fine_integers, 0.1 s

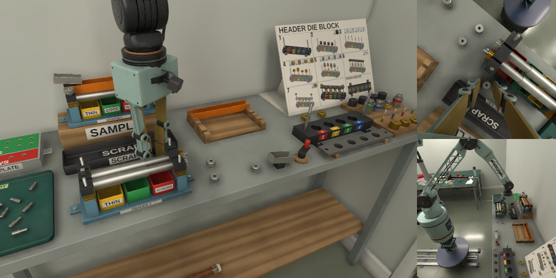R 814 91 38, 0 0 -100, -50 86 0, 37. Base. Camera 235 219 472, 75 -36 -56, -42 -91 3
81362,9138,3794,8152,-30291,14,3745,0,0,0

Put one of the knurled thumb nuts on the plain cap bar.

81382,9143,3061,8163,-30342,23,3745,-14,-1,1
